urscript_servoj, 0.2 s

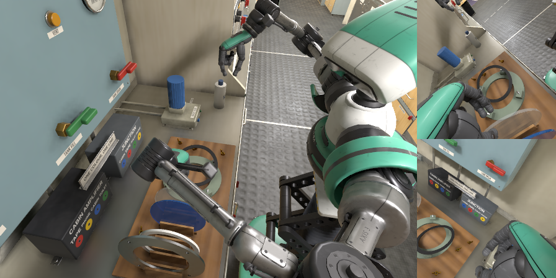R joints 110 73 -69 123 -82 79 -135, 416 -176 320, -6 23 -97, 97 25 0, 9, tips 15 30 124, 15 63 126, 7 44 75, -10 40 66, -21 39 59. L joints -55 116 67 97 134 -71 -62, 471 224 194, 1 0 -100, -5 100 0, 25, tips 15 -27 124, 24 -67 126, 6 -67 125, -10 -40 66, -21 -39 60. Torso joints 256. Base. Camera 325 604 722, 14 -72 -68, -97 -23 4
servoj([1.9276, 1.2673, -1.2035, 2.1548, -1.4241, 1.3856, -2.3579]) # right
rq_move(231) # right
set_thumb([0.015, 0.030, 0.124]) # right
set_index([0.015, 0.063, 0.126]) # right
set_middle([0.007, 0.044, 0.075]) # right
set_ring([-0.010, 0.040, 0.066]) # right
set_little([-0.021, 0.039, 0.059]) # right
servoj([-0.9642, 2.0277, 1.1632, 1.6924, 2.3378, -1.2400, -1.0751]) # left
rq_move(189) # left
set_thumb([0.015, -0.027, 0.124]) # left
set_index([0.024, -0.067, 0.126]) # left
set_middle([0.006, -0.067, 0.125]) # left
set_ring([-0.010, -0.040, 0.066]) # left
set_little([-0.021, -0.039, 0.060]) # left
set_torso([0.256])
set_base([0.000, 0.000, 0.0000])

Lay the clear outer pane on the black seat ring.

servoj([1.9269, 1.2663, -1.2042, 2.1550, -1.4253, 1.3849, -2.3572]) # right
set_index([0.015, 0.064, 0.126]) # right
set_little([-0.021, 0.039, 0.058]) # right
servoj([-0.9655, 2.0263, 1.1644, 1.6943, 2.3364, -1.2382, -1.0755]) # left
rq_move(185) # left
set_thumb([0.015, -0.026, 0.124]) # left
set_base([0.000, 0.000, 0.0003])
